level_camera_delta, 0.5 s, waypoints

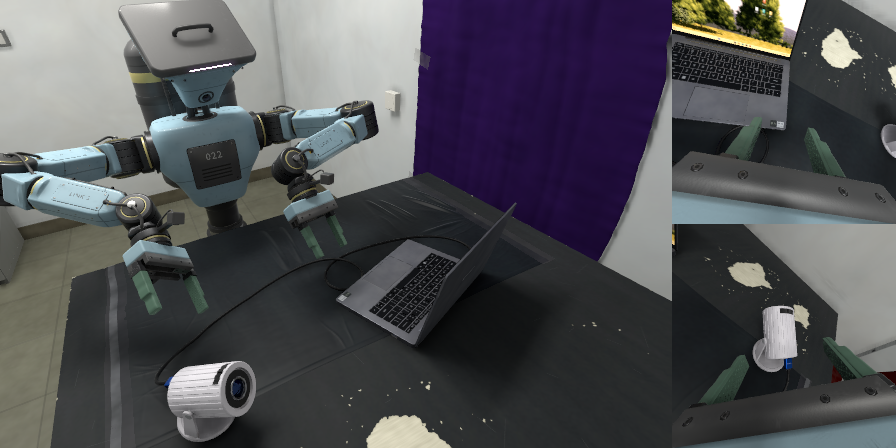R -304 462 496, 50 48 -72, -32 -67 -67, 104. L -42 499 707, 41 74 -53, -74 -7 -67, 60. Camera 634, -3 53 85, 100 6 0

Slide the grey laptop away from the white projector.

R488486517500500500500 L500500500
